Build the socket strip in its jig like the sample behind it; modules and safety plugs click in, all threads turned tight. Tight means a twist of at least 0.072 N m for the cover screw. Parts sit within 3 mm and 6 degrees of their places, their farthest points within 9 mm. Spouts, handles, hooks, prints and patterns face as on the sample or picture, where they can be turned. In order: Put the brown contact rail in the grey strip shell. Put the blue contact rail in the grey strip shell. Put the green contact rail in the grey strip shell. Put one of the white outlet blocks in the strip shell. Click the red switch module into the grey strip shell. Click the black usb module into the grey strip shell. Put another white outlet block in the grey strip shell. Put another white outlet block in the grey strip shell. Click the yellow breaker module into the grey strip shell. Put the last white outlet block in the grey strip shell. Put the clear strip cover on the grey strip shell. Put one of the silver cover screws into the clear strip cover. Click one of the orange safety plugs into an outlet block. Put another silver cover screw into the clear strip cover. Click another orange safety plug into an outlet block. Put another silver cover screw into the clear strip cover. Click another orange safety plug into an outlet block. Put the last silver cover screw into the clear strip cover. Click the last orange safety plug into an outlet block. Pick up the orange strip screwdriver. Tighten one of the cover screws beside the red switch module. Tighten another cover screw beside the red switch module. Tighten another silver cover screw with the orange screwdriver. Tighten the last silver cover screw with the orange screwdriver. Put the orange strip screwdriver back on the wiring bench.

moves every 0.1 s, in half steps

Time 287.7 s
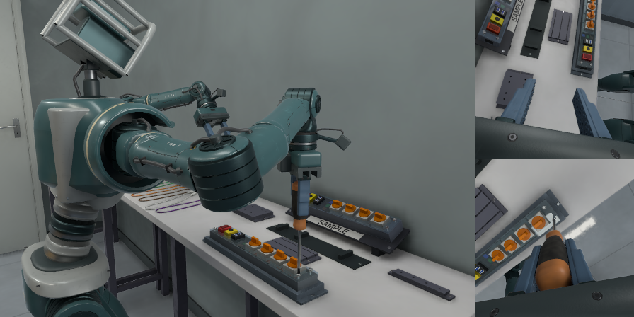C511 R533563432500600500506500400029e498527369 L488546557538575446418500442050e395518600

R502504500500618500500
R502504500500618500500
R500504500498616500500
R500504500498616498500
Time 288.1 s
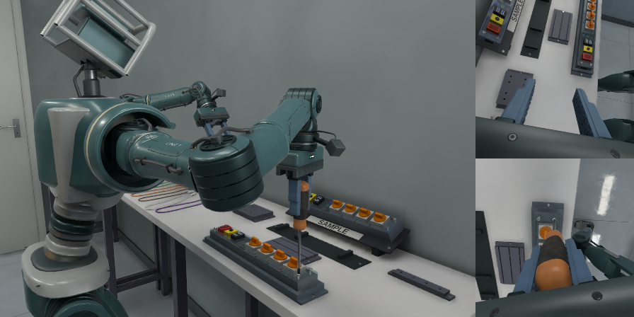C511 R533563432499600500430499428029e498527369 L488546557538575446418500442050e395518600

R500504500498616498500
R500502498500608500500
R500492498
R500482498498500500500
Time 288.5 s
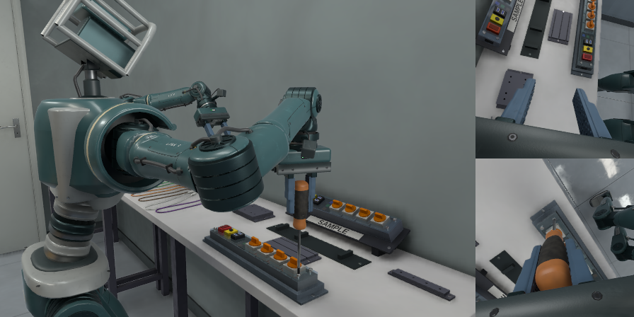C511 R533562432499600500403499477029e498527368 L488546557538575446418500442050e395518600

R500482500498444500500
R500492500500406500500
R502498500500388500500
R502500500500386500500
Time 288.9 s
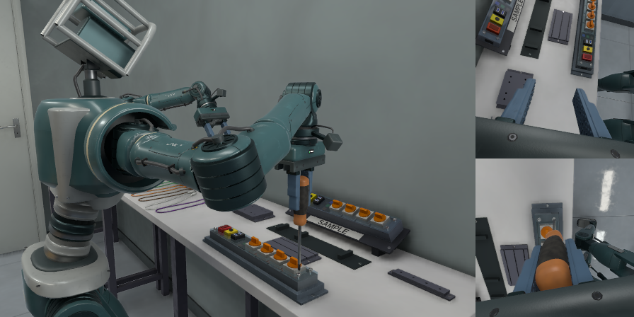C511 R533560432500600499439499421029e499527369 L488546557538575446418500442050e395518600

R500500500500386500500
R500500500500386500500
R500498500500386498500
R502500500500384500500
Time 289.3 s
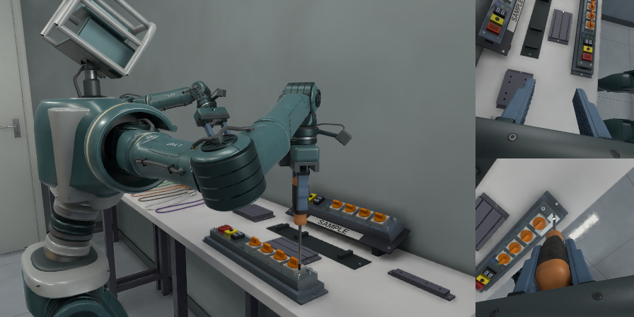C511 R533560432501600499517499401029e499527369 L488546557538575446418500442050e395518600

R502500500500384500500
R500500500500384500500
R500498500500386500500
R500500500500386500500
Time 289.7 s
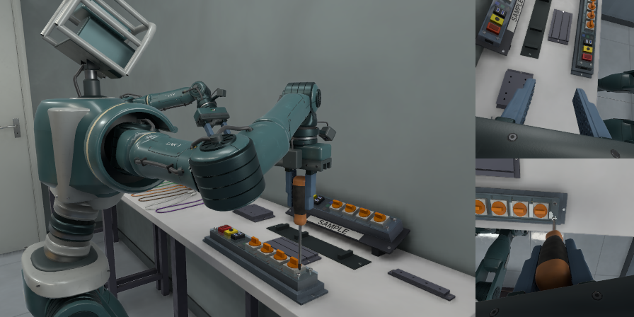C511 R533560432501600500585499447029e499527369 L488546557538575446418500442050e395518600

R500500502500386500500
R500500500500384500500
R500500500498384500500
R500500500500384500500
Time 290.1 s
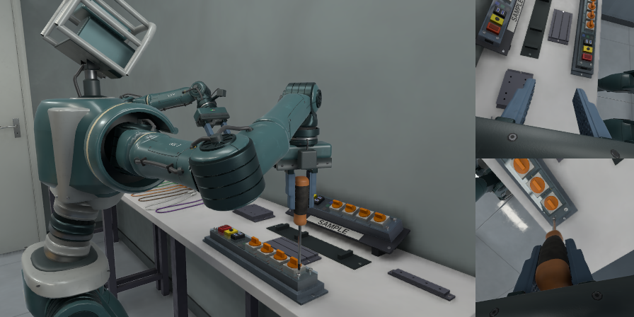C511 R533560432501600500596499527029e498527369 L488546557538575446418500442050e395518600

R500500502500386500500
R500498500500386500500
R500498500500384500500
R498500500500384500500
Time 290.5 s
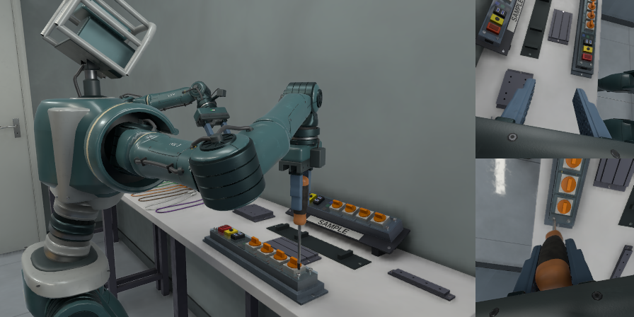C511 R533560432500600501544499590029e499527369 L488546557538575446418500442050e395518600

R498500500500384500500
R500502500498390500500
R500512502498418500500
R500522502500450500500e496502497
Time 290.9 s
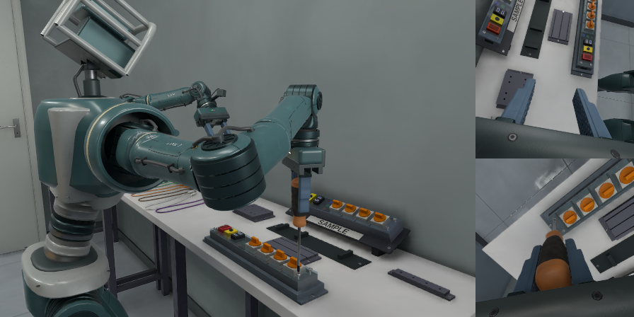C511 R533562432499600500478500598029e499527369 L488546557538575446418500442050e395518600

R500516500500476500500e493502495
R498506498e498500496
Re500500498
hold
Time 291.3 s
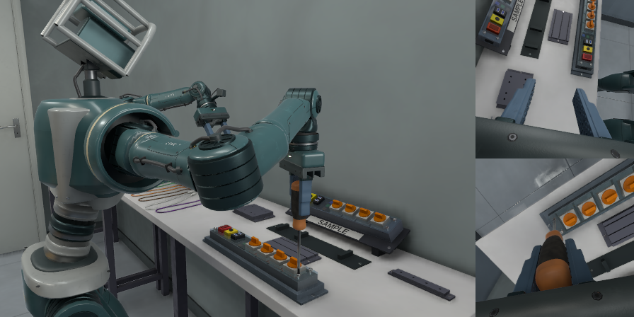C511 R533563432500600501471499596029e498527368 L488546557538575446418500442050e395518600

hold
R500504500500548500500
R502504500500594500500
R502504500500614502500
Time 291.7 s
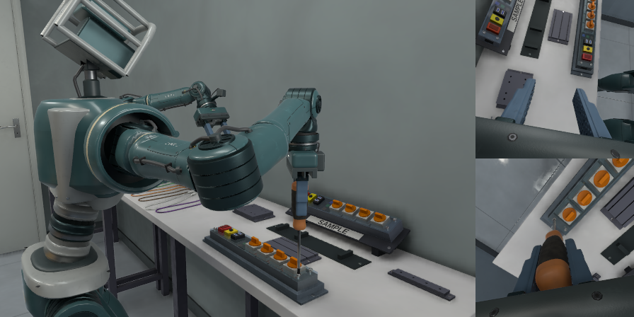C511 R533563432500600501513499599029e498527368 L488546557538575446418500442050e395518600

R502506500500616502500
R500504500500618500500
R500504500500618500500
R500504498500618500500
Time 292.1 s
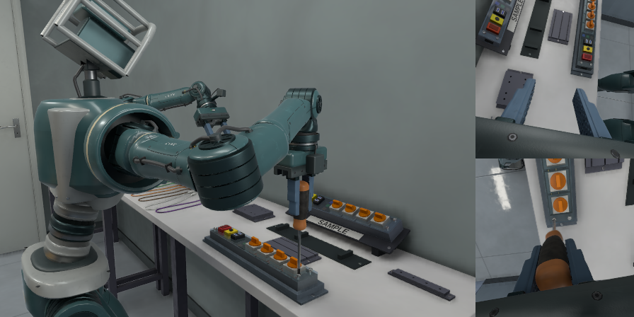C511 R533563432500600500582500557029e498527368 L488546557538575446418500442050e395518600

R500504498500618500500
R500504500500618500500
R500504500500618500500
R500504500500618500500
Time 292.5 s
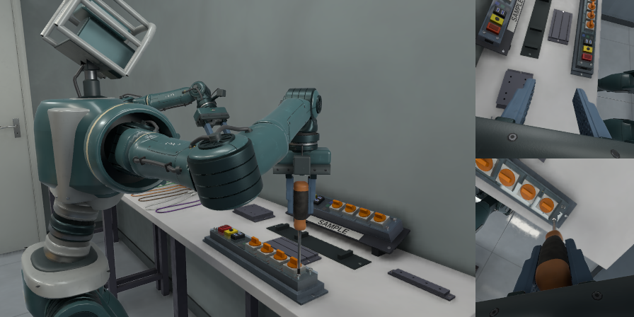C511 R533563432500600500597500477029e498527368 L488546557538575446418500442050e395518600

R500504500500618500500
R500504500500616500500
R500504500500616500500
R500504500500618498500
